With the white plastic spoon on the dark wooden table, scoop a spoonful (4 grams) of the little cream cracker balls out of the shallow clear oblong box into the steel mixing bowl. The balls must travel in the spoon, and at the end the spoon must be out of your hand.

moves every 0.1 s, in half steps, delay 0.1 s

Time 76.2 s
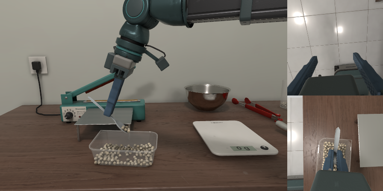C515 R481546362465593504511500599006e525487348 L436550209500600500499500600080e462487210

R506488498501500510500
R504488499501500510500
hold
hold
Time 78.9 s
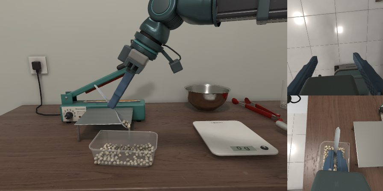C515 R483541361447585506511500599006e537487345 L436550209500600500499500600080e462487210

R503492500501500504500
R504488499502500509500
R506484498501500510500
R504486499501500510500
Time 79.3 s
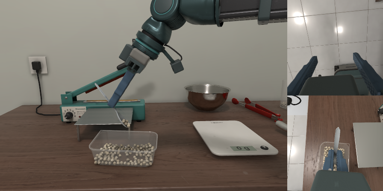C515 R483540361445583506511500599006e539487345 L436550209500600500499500600080e462487210

R504490499
R503494500
hold
hold
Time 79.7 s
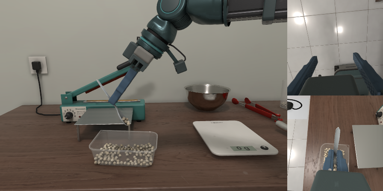C515 R484538361441581506511500599006e542487344 L436550209500600500499500600080e462487210

R504492499501500504500
R507486499501500507500
R510484499501500510500
R507484499502500509500
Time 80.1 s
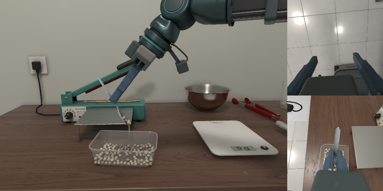C515 R484537361439579507511500599006e543487344 L436550209500600500499500600080e462487210

R504490499502500506500
hold
hold
hold
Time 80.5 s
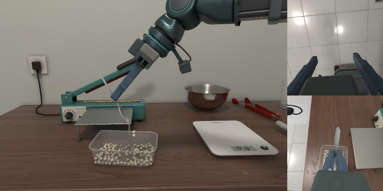C515 R485536361436577507511499599006e546487343 L436550209500600500499500600080e462487210

hold
hold
hold
hold
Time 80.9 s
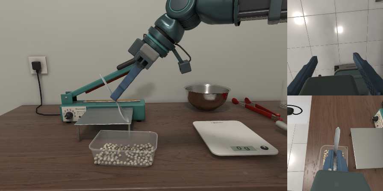C515 R485536361436577507511499599006e546487343 L436550209500600500499500600080e462487210

hold
R503500500 L502500499
R503510500e500514503 L502512499e500514500
R502528499e498530501 L502528499e500530500
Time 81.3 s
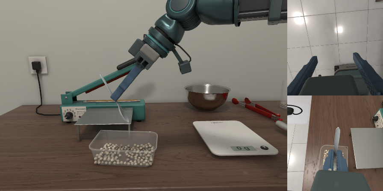C515 R485536361436577507511499599006e546488343 L436551209500600500499500600080e462488210

R500544500e496542501 L502542499e500542500
R500552500e494546502 L500552500e500546500
R502552499e494546502 L501552502e500546500
R502546499e498544501 L503548500e500544500
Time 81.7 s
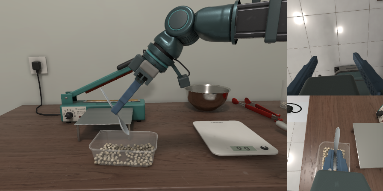C515 R485546361437577507511499599006e545496344 L436560209500600500499500600080e462496210

R503534500500500503500e504542502 L503538500e500542500
R503516500e504522502 L502520499e500522500
hold
L502494499
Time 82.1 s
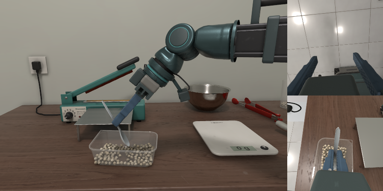C515 R485552361436576507511500599006e546504344 L436567209500600500499500600080e462504210

hold
hold
R498506494499500493500
R494516490498500486500
R491526487497500479500
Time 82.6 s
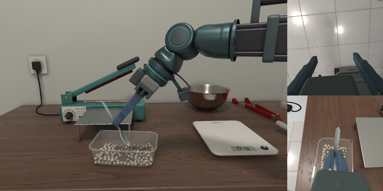C515 R485553361437578507511500599006e545504344 L436567209500600500499500600080e462504210

R490532485496500471500
R495532488496500469500
R502528493496500469500
R510524496495500470500
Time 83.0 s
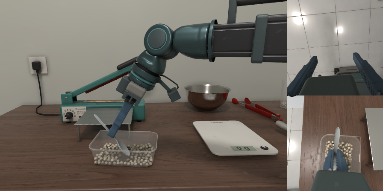C515 R483559358453588505511500599006e534504343 L436567209500600500499500600080e462504210

R517520498496500471500
R520516498497500473500
R521512497497500473500
R523508496497500476500
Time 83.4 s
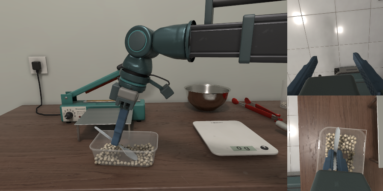C515 R485564358473596503511500599006e525504345 L436567209500600500499500600080e462504210

R524506497497500479500
R517504498497500479500
R504502499496500474500
R497500500496500471500
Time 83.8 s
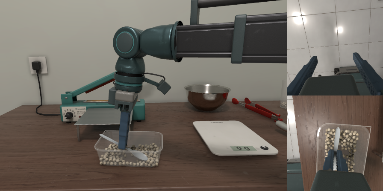C515 R490566357490599501511500599006e518504346 L436567209500600500499500600080e462504210

R497496500497500473500
R500492500497498473500
R502490499497498473500
R502488499496500471500
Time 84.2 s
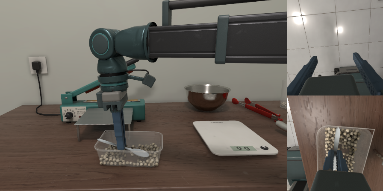C515 R489566357510599499510500599006e505504348 L436567209500600500499500600080e462504210

R504484499497500473500
R504482499497500473500
R504478499496500474500
R504480499496500477500
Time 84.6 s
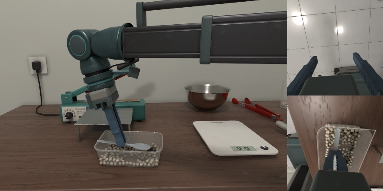C515 R489564357530595497510500599006e494504349 L436567209500600500499500600080e462504210

R503484500497500484500
R503488500
R503494500500500497500
hold
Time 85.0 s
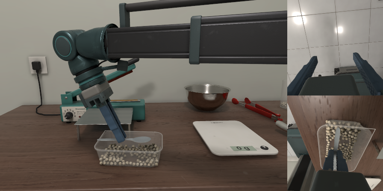C515 R490561357541591495510501599006e487504351 L436567209500600500499500600080e462504210

R502496499
hold
R502486499e500490500 L502486499e500490500
R502470499e500474500 L502470499e500474500
R502452499e497460500 L502452499e500460500
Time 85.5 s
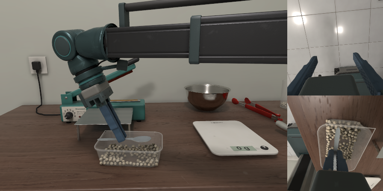C515 R490560357541591496510500599006e487503351 L436566209500600500499500600080e462503210

R502444499e493454501 L503442500e500454500
R503440500e493454501 L503440500e500454500
R503444500e496456501 L500442500e500456500
R500454500e503456500 L500450500e497456500
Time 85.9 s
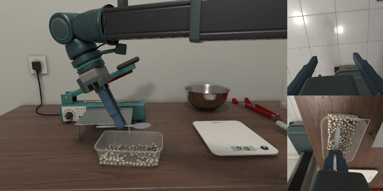C515 R490551357542590495510500599006e486494351 L436557209500600500499500600080e462494210

R500472500e504472499 L502468499e500472500
hold
hold
hold
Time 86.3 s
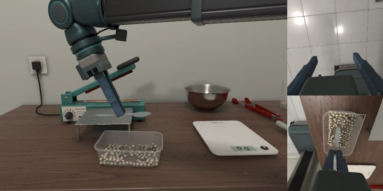C515 R490545357541591496510500599006e487488351 L436550209500600500499500600080e462488210

hold
R500502500501500507500
R496508501503500516500
R493514504504500526500
